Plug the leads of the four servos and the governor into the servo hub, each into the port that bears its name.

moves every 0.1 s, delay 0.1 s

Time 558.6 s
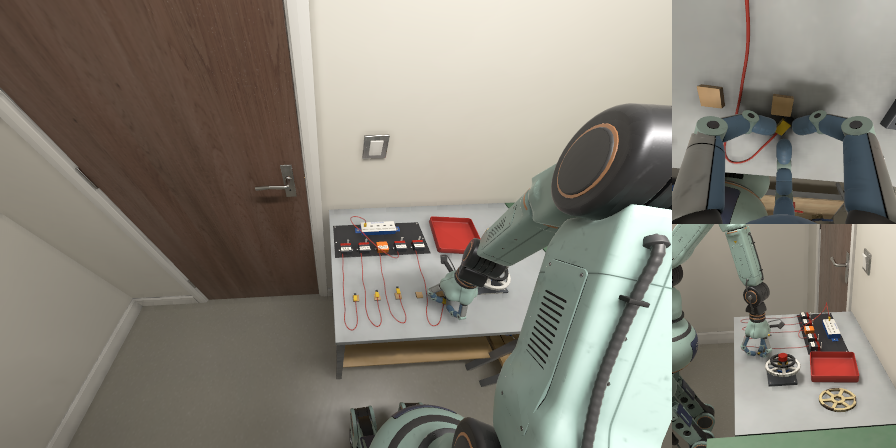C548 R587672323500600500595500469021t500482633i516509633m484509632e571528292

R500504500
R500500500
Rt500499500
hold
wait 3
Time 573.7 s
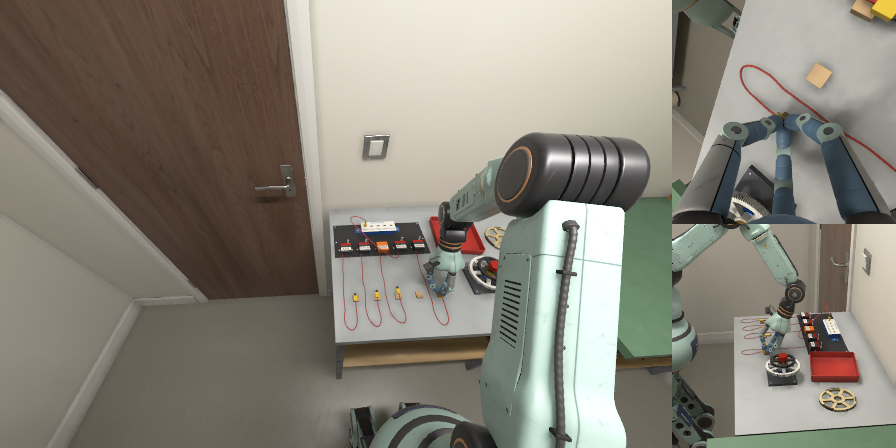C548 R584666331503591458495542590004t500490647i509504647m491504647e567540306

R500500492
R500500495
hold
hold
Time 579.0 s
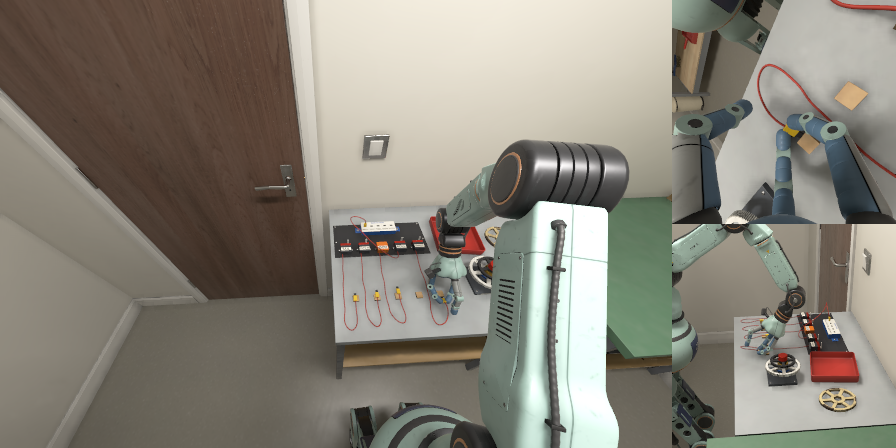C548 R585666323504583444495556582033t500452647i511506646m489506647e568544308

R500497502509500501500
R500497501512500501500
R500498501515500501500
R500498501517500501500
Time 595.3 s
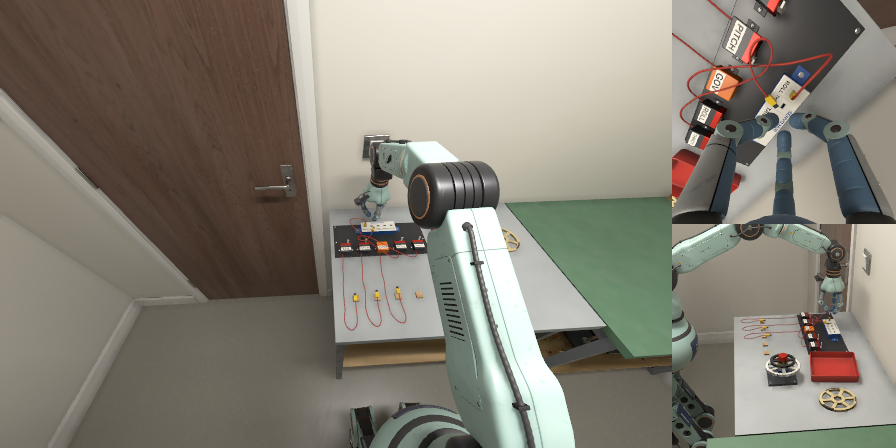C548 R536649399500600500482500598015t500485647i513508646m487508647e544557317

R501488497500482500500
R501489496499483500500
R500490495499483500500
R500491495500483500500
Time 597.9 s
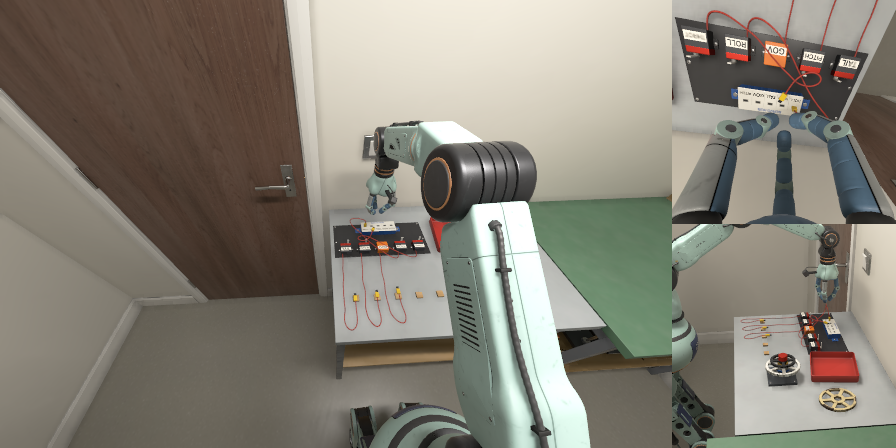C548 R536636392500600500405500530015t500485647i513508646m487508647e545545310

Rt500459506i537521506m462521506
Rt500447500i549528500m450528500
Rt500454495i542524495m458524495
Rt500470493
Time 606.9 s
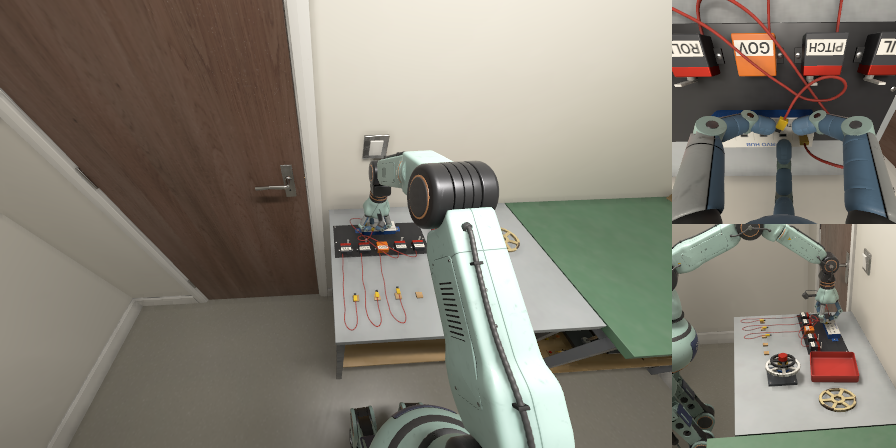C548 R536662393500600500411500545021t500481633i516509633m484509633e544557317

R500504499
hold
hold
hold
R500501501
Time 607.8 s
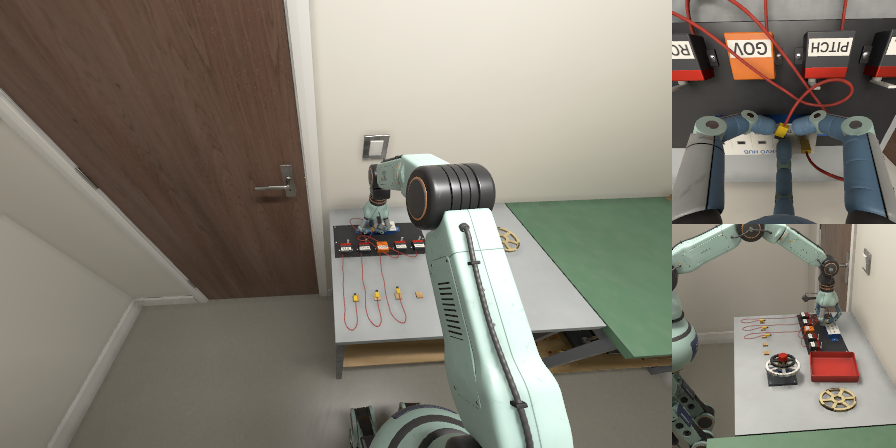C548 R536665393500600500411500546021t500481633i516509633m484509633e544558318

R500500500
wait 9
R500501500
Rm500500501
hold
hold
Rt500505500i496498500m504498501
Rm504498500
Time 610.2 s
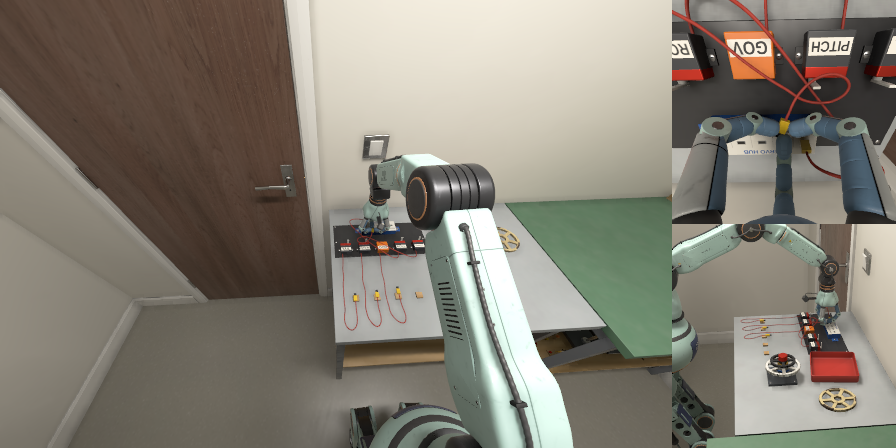C548 R536665393500600500411500546010t500486633i511508633m491505632e544558318

R500501500
Ri497495497
Rt500504498
hold
hold
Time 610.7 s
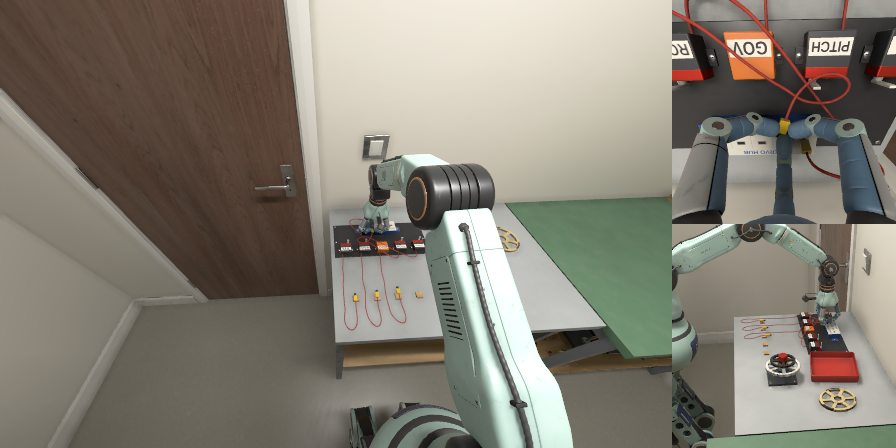C548 R536665393500600500411500546009t500486633i510508632m491505631e544558318

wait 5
R500498500i498494497m501499499
R500495500
R500491500
R500487500
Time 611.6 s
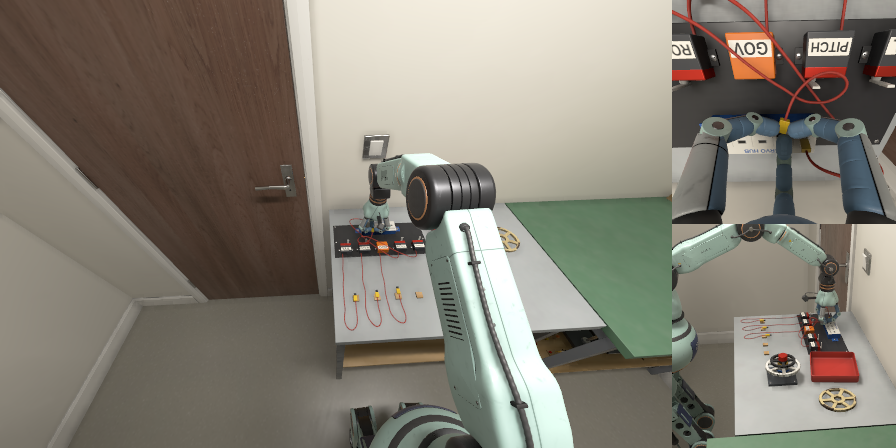C548 R536664393500600500411500546009t500486633i510508632m491505631e544558318

R500481500
R501474499
R503469495500499500500t500505497m500500501
R507468490500497500500
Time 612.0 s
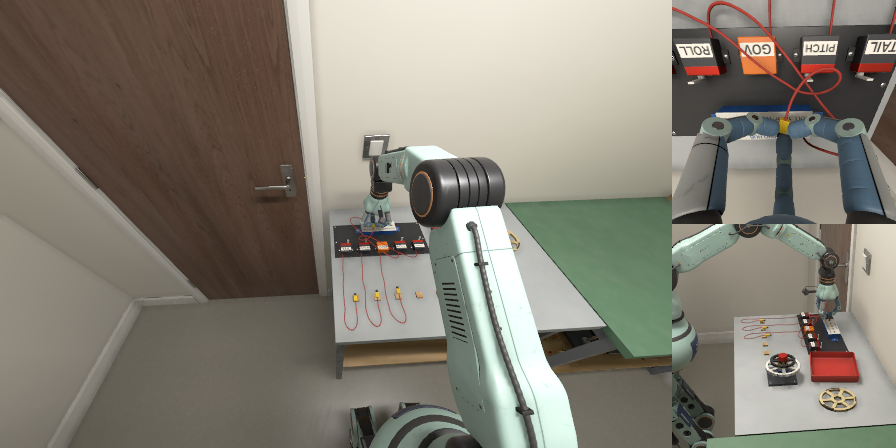C548 R536656393500600500411500546009t500486633i510508632m492505631e544553315

R513473482500497500500m501499499
R519482474500497500500
R522491470500497500500
R523497469499496500500
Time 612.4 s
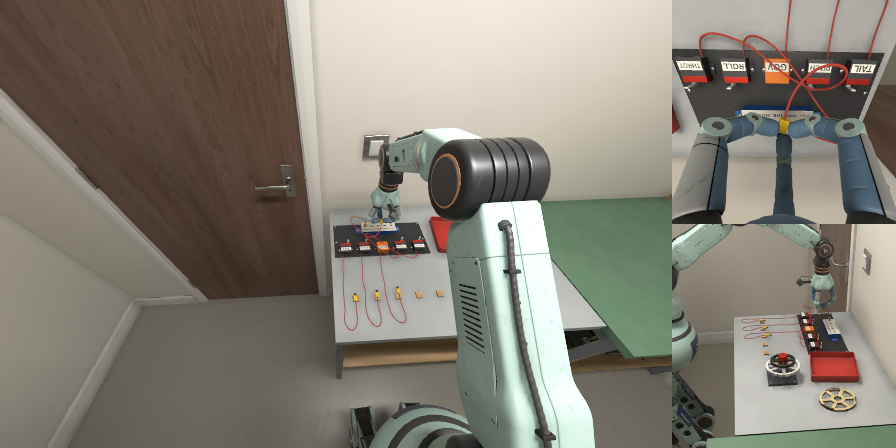C548 R541644386500600501409500542009t500486633i511508632m492505631e547542308

R523500469499495499500
R523500469499496499500
R523500468499496500500
R523500468500495500500
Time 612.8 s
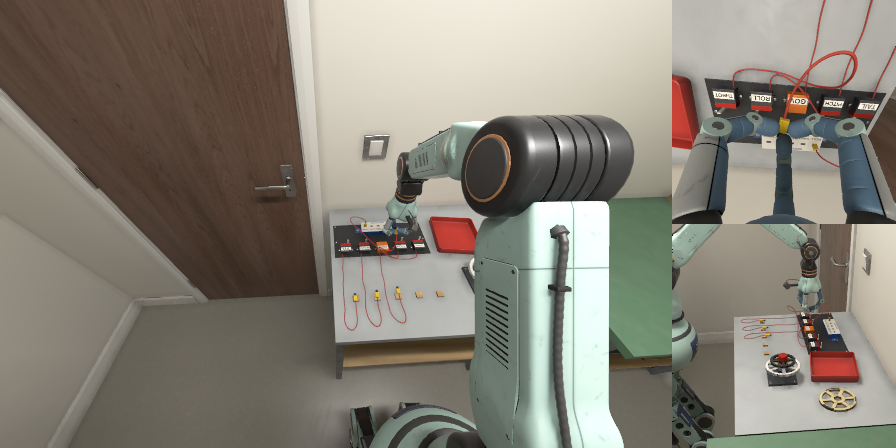C548 R552643372500600500407500536009t500486633i511508632m492505631e552532299

R523500469500495500500
R523500469499496500500
R523500469499496500500
R523500469500495499500
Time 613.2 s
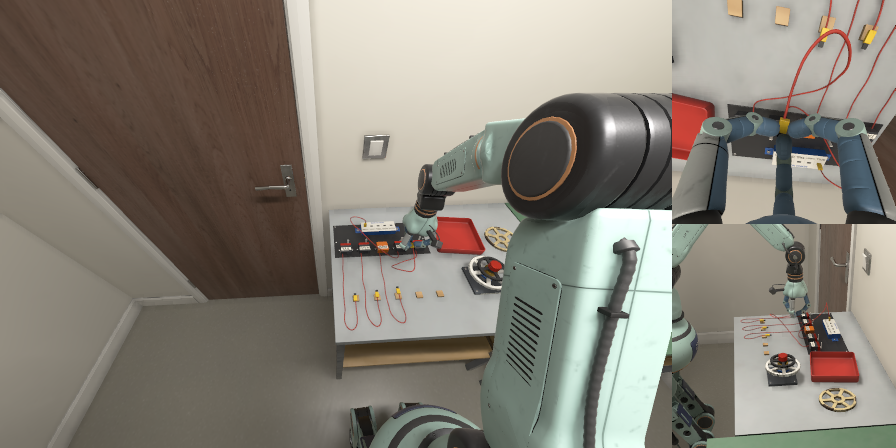C548 R562643358500600500404500530009t500486633i511508632m492505631e556525291

R523500469500495499500
R523500469499496500500
R523500469499496500500
R523502469500496500500
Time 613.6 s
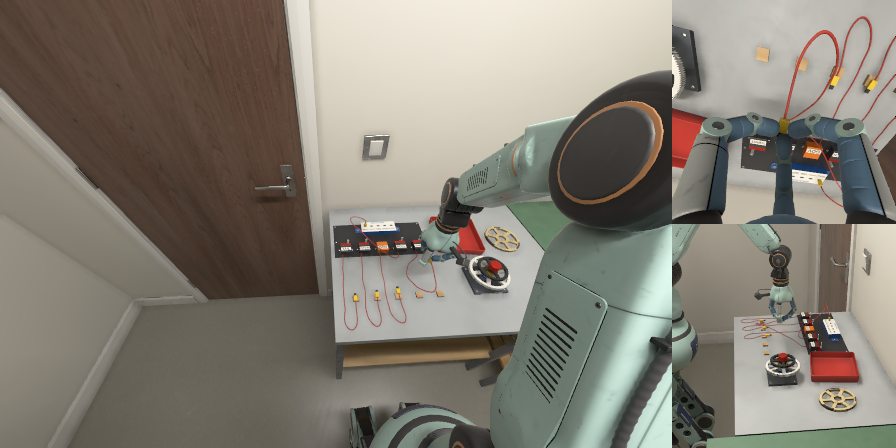C548 R572643344500600500403500523009t500486633i511508632m492505631e559520283

R522509471500496499500t500505496i498494497m501500500
R520517475499497499500
R513527486499497500500
R507534495
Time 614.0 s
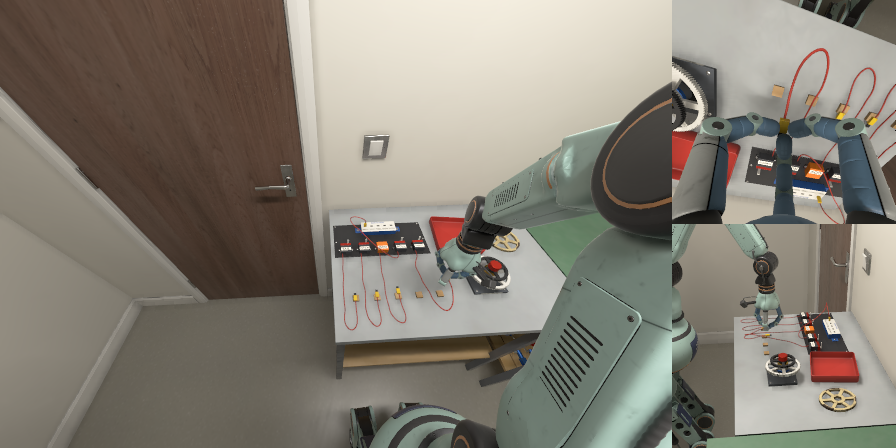C548 R582647332500600500401500517009t500486633i511508633m492505631e563518279

R503530500t500505497m501499499
R500522502500499499500
R499514502
R500509501
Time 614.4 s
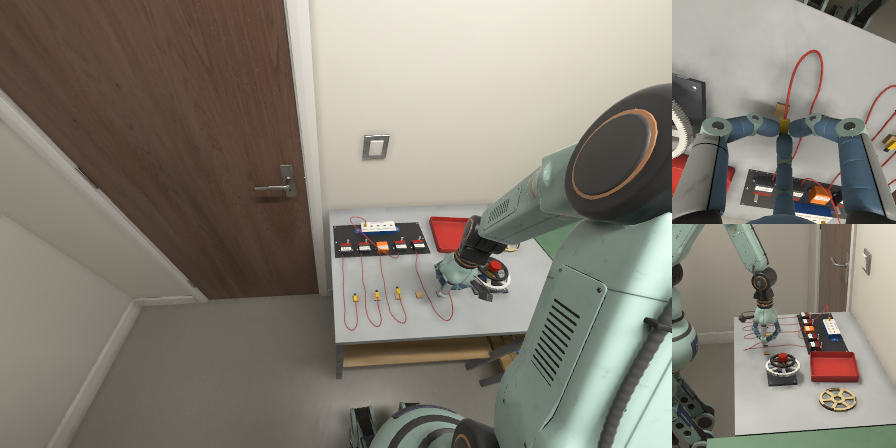C548 R584660330500600500401500515009t500486633i512508633m492505631e566523287

R500504501
hold
R500500500
hold
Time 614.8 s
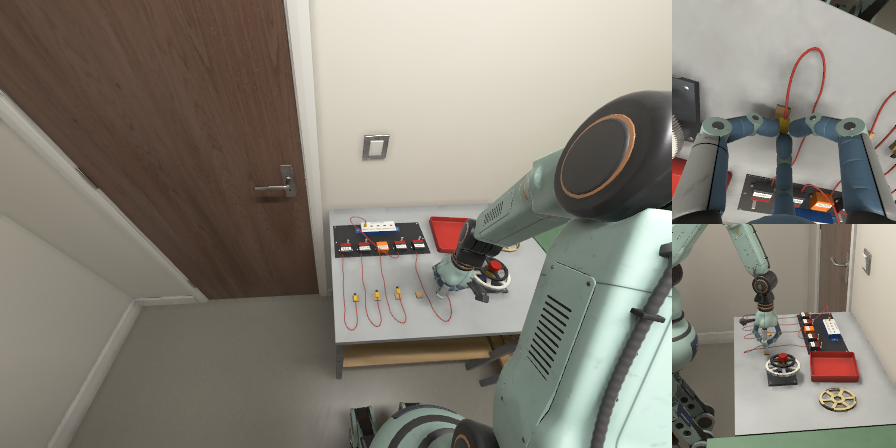C548 R584662331500600500401500515009t500486633i512508633m492505631e567525289

hold
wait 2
R500503500500503500500
R500506501500506500500
R501509502500508500500i496494496m500501500
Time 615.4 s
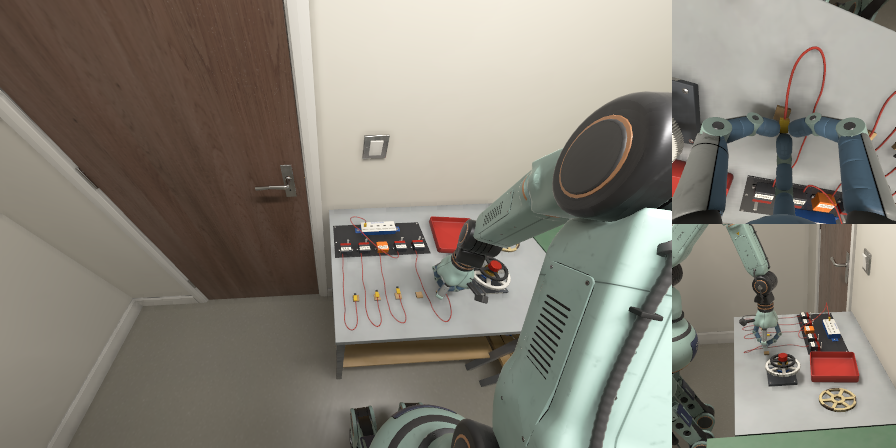C548 R584663331500600500402500518009t500486633i512508633m492505631e567525289

R501511502500510500500
R501509501500510500500m500499499
R500507501500507500500
R500506501
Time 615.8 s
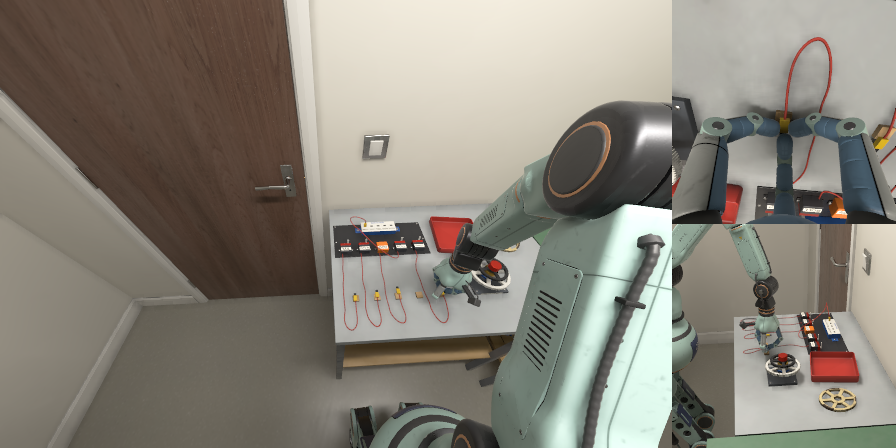C548 R584667331500600500405500531009t500486633i512508633m492505630e568528292

R500506500500501500500
R500505500
R500503500
hold
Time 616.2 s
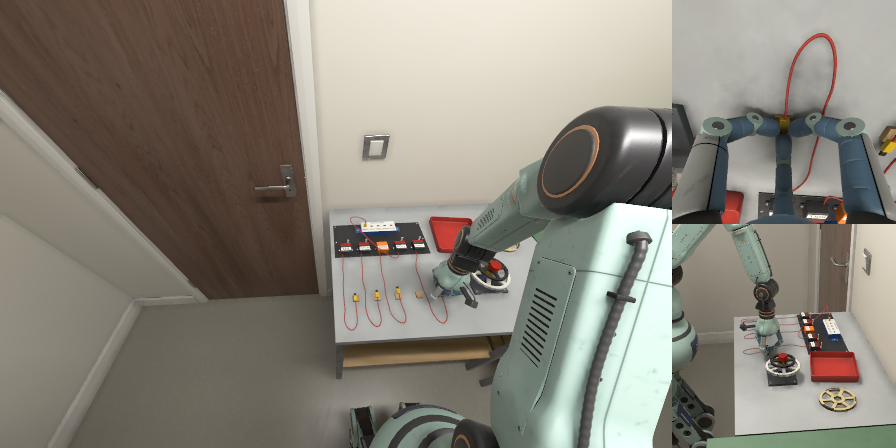C548 R584670332500600500406500533008t500486633i512508633m492504630e568529294

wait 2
Rt500502499i498497498
Rt500499500i499500500
Rt500498500i502501500m498501500
Rt500495500i504502500m496502500
Rt500493500i506503500m492505501
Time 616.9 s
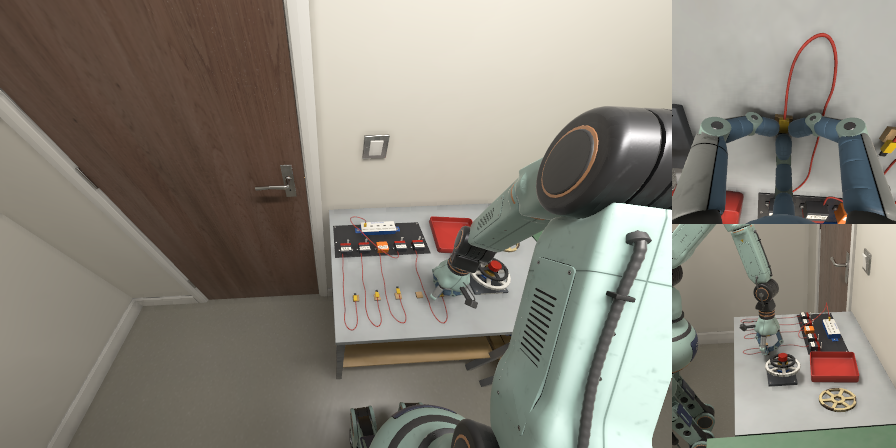C548 R584670332500600500406500533010t500485633i512508632m492504630e568530294

Rt500495500m492505502
hold
Rm496502502
Ri501500500
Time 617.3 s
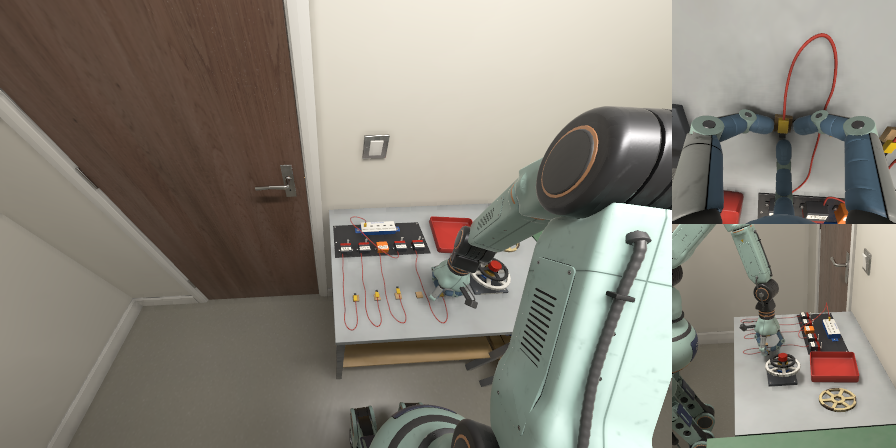C548 R584670332500600500406500533024t500479633i517511633m484509631e568530294

Rm499501501
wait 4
R500496500
R500488500
R500483500
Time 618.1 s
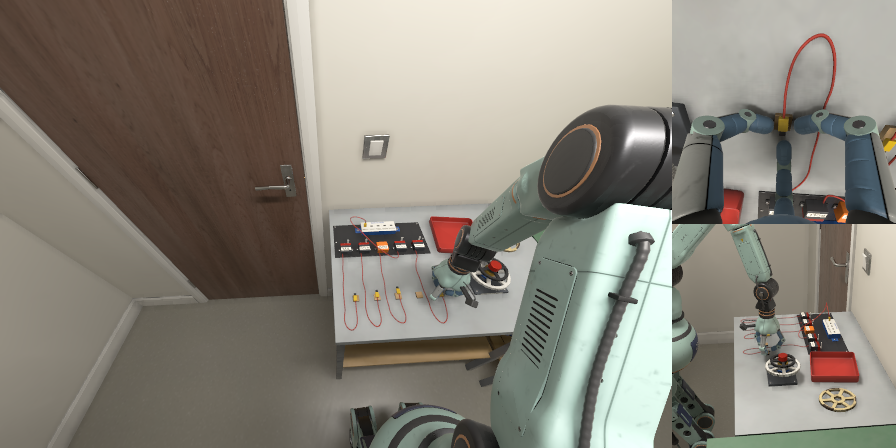C548 R584668332500600500406500533026t500479633i518510633m482510632e568529294

R500482500
R500481500
R500481500
R500486500
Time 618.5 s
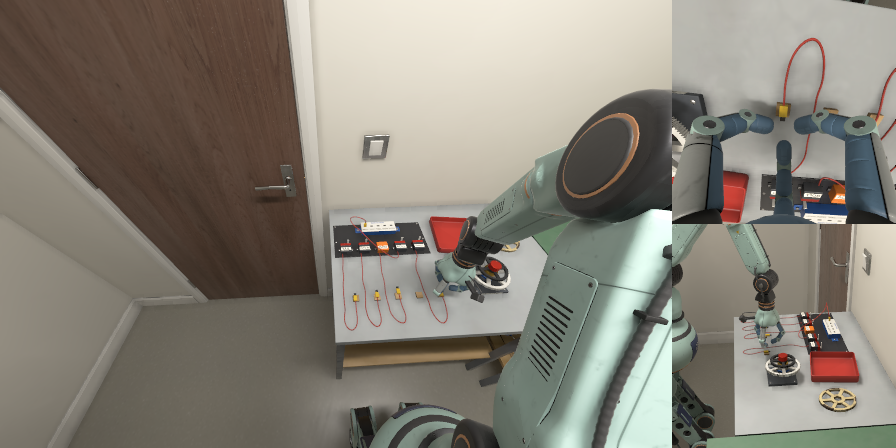C548 R584660332500600500406500533026t500479633i518510633m482510632e566525288

R500493500
hold
hold
Rm499501500
Rt500493506i507504506m493504506
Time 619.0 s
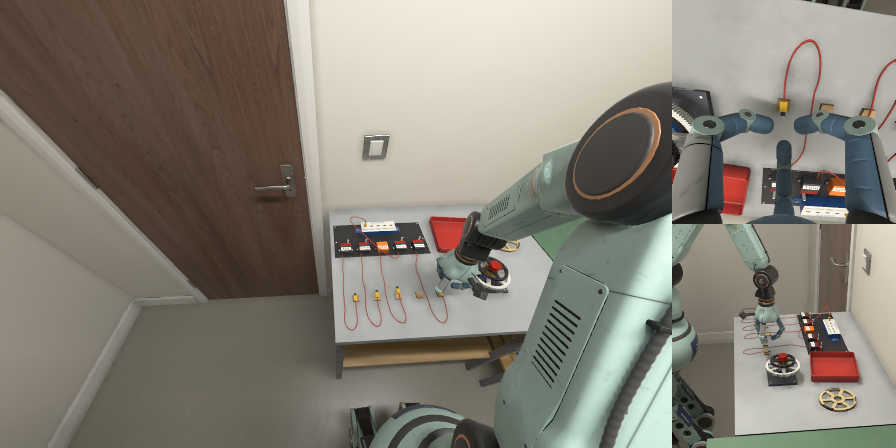C548 R584657332500600500406500533026t500479633i518510633m482510632e566523286

Rt500478513i523513515m477513515
Rt500454515i538522516m462522516
Rt500451508i544525508m456525508
Rt500466501i531518500
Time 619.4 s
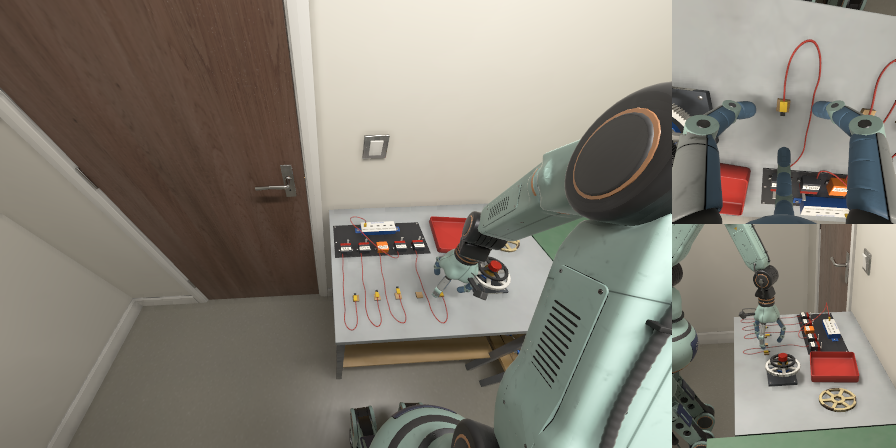C548 R584657332500600500406500533091t500446649i546527649m454527649e566523286

Rt500481497i518510496m482510496
Rt500492498
Ri503502499m497502499
hold
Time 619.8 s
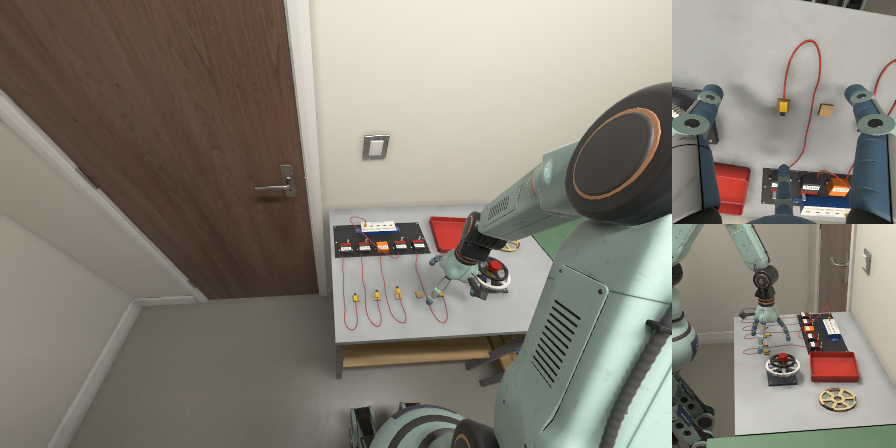C548 R584657332500600500406500533142t500419647i570541647m430540647e566523286

Rt500513500i489494500m511494500
Ri489494500m511494500
Rt500511499i491495499m509495499
Rt500506499i491495499m508495499
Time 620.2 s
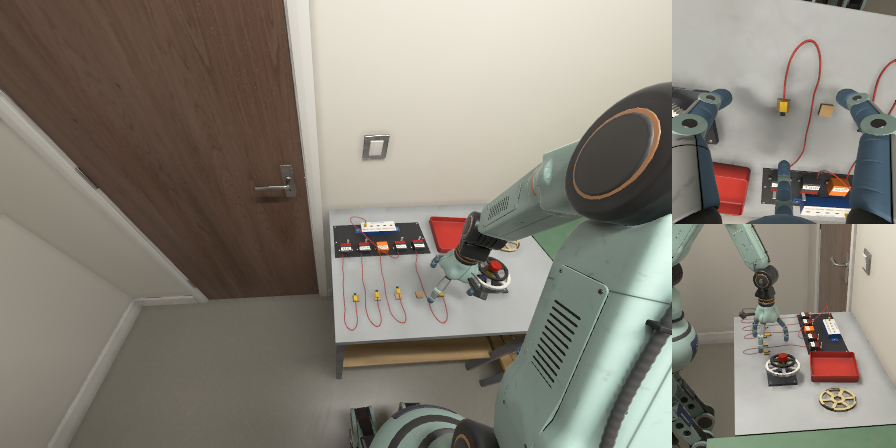C548 R584657332500600500406500533125t500430647i561535647m439535647e566523286

Rt500505500i490494500m510494500
Rt500505500i490494500m510494500
Rt500506500i489494500m511494500
Rt500507500i490494500m510494500
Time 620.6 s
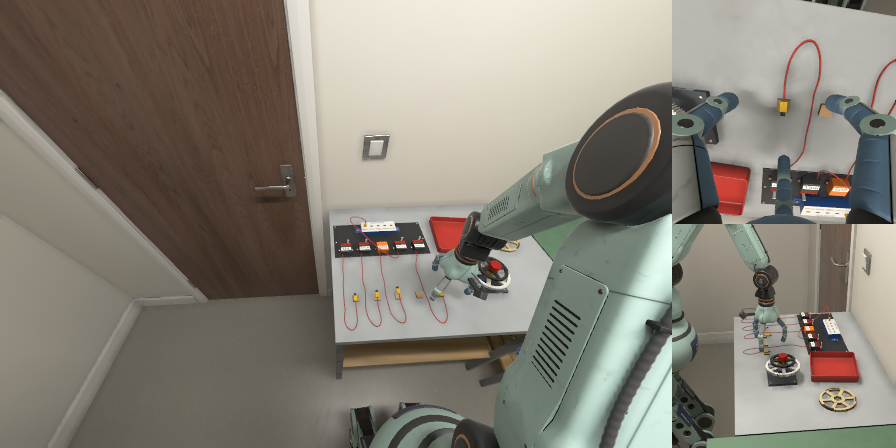C548 R584657332500600500406500533104t500437647i550529647m450529647e566523286

Rt500508500i490494500m510494500
Rt500508500i490494500m510494500
Rt500509500i490494500m510494500
Rt500509500i490494500m510494500
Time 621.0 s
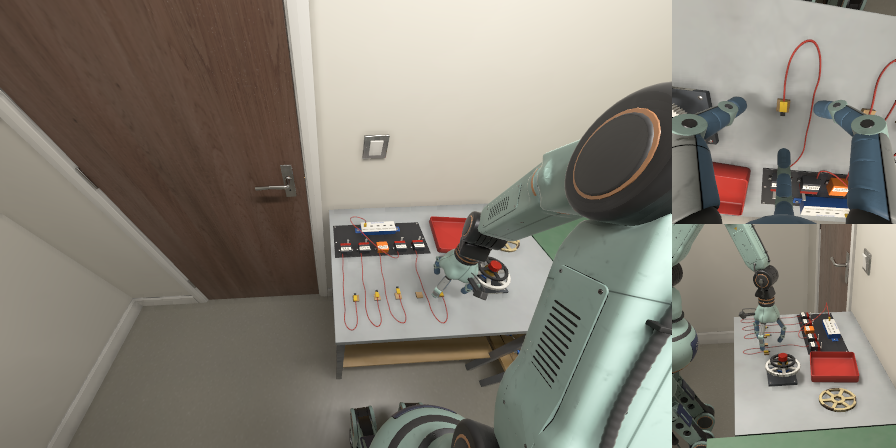C548 R584657332500600500406500533079t500446647i538522647m462522647e566523286

Rt500510500i490494500m510494500
Rt500512500i490494500m511494500
Rt500512500i490494500m511494500
Rt500512500i489494500m511494500
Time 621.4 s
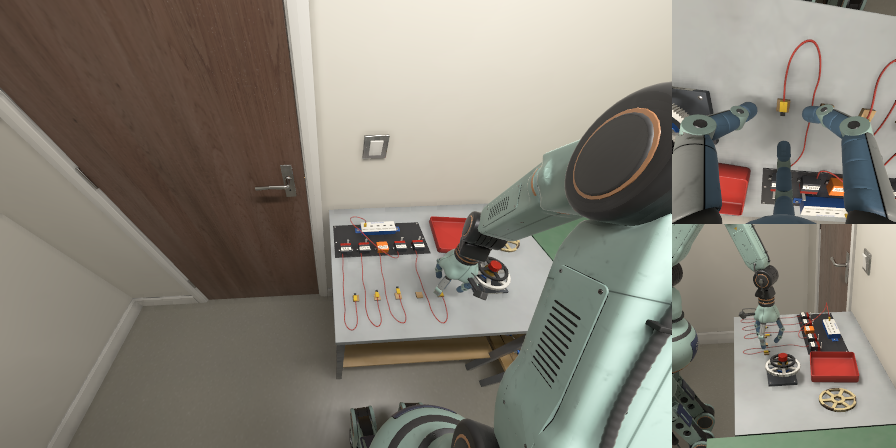C548 R584657332500600500406500533052t500460647i527515647m474515647e566523286

Rt500512500i490495500m509495500
Rt500512500i495497500m505497500
Rt500512500i497498500m503498500
Rt500502499i496497498m504497498
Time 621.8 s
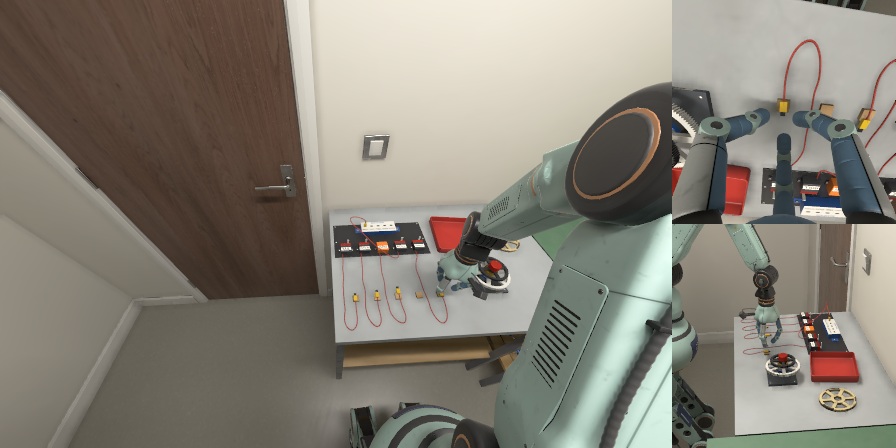C548 R584657332500600500406500533027t500475647i517510647m483510647e566523286

Rt500505498i491494496m509495496
Rt500502499i498499499m503499499
Rt500508498i494497497m506497497
Rt500510497i491495495m509495495
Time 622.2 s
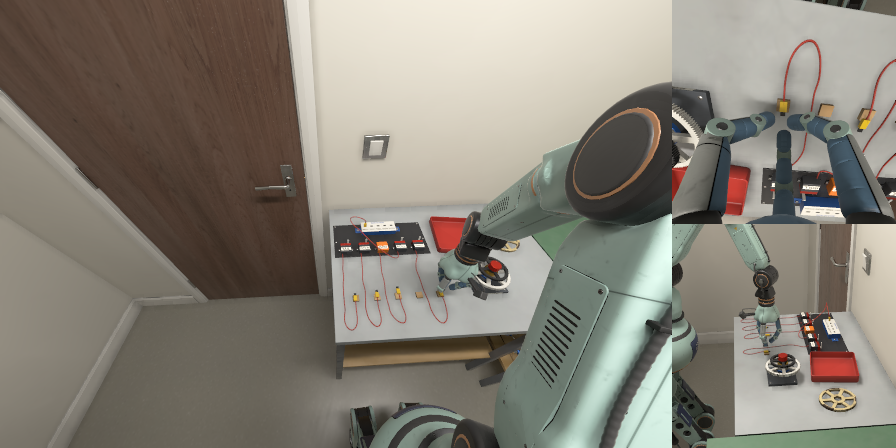C548 R584657332500600500406500533015t500480645i512506645m489507645e566523286

Rt500501501i504502502m495502502
Rt500498501i502501502m498501502
Rt500495503i508505504m492505504
hold
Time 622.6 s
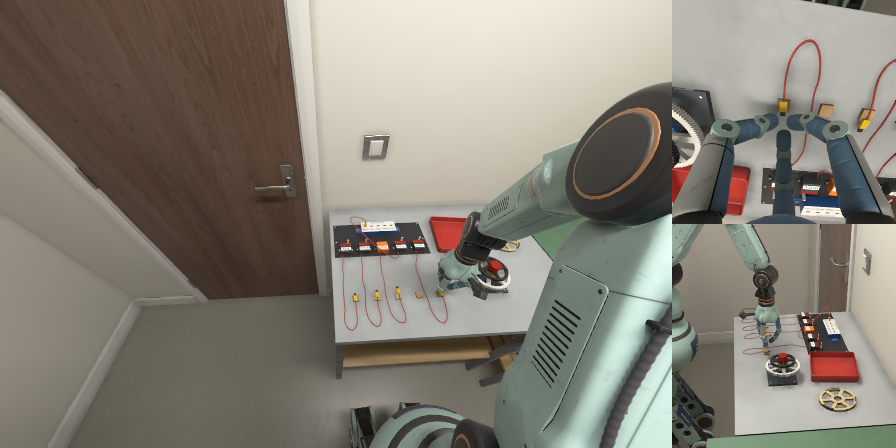C548 R584657332500600500406500533012t500483645i511506645m489506645e566523286

Rt500499501
hold
R500500500500502500500
R500499500500504500500
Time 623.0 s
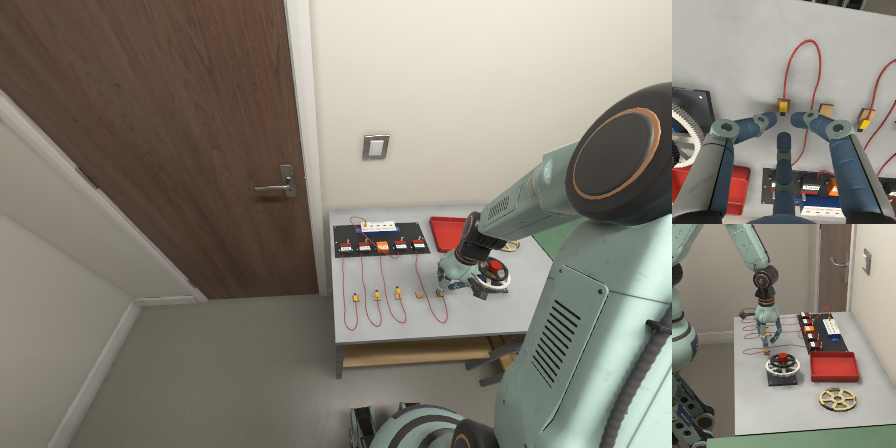C548 R584657332500600500406500533020t500482647i515509646m485509646e566523286

R499498500500507500500
R499498500500510500500
R499498500500511500500
R498497500500511500500
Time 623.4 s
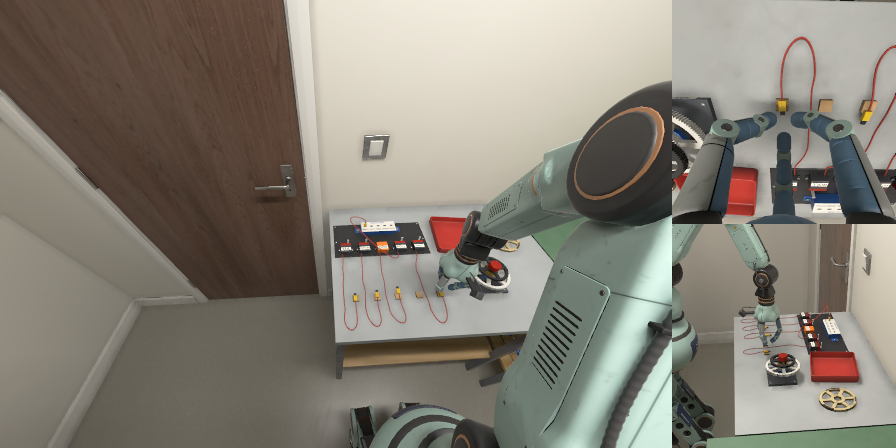C548 R584657332500600500410500544020t500482647i515509646m485509646e565522285

R498497500500511500500
R499497500500510500500
R499497500499510499500
R499498500497510499500
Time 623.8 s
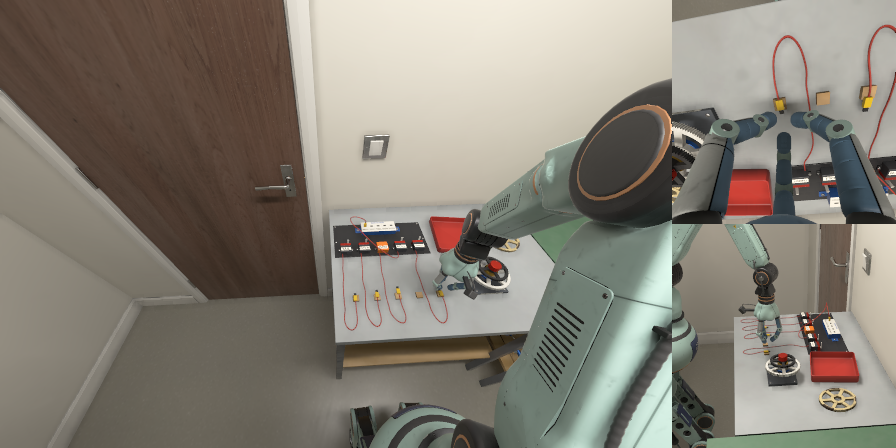C548 R583655332500600500419501558020t500482647i515509646m485509646e565522284

R499498501496510499500
R499498501497510498500
R499499500497510498500
R500499501496510498500
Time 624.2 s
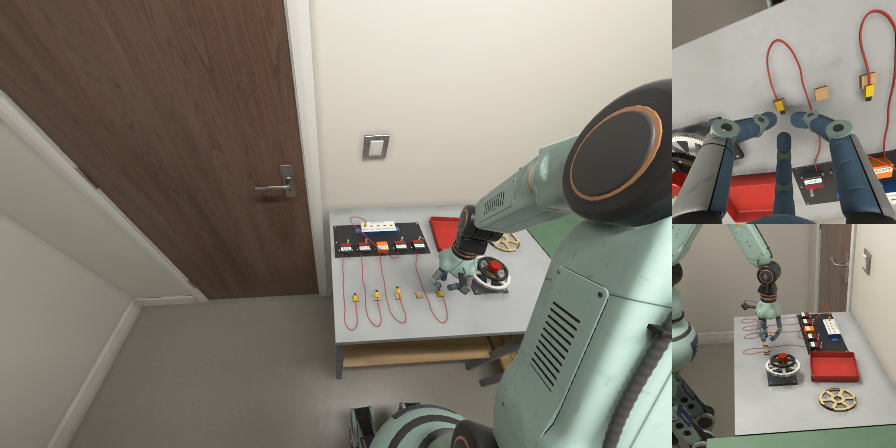C548 R583654332503600495429506570020t500482647i515509646m485509646e564522285

R500500501496510498500
R500500501497510498500
R501500502497510498500
R501501502496511498500
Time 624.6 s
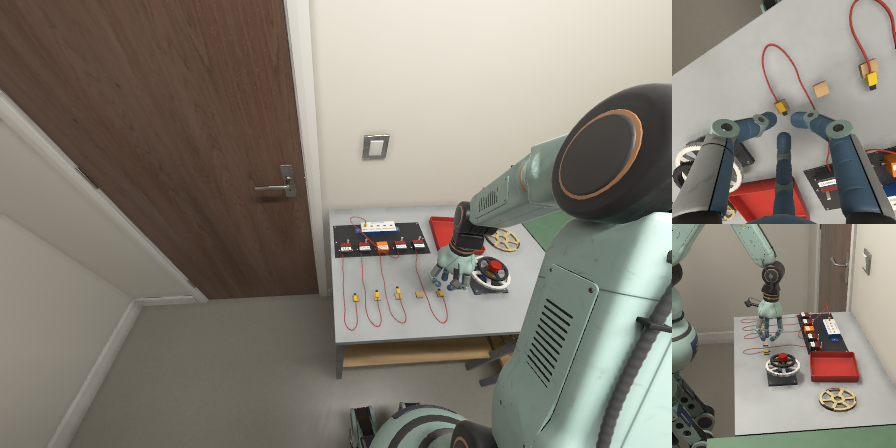C548 R583654332504599489441512580020t500482647i515509646m485509646e564523287

R501502502497510498500
R501502502497510498500
R501502502496510498500
R502503502496510499500
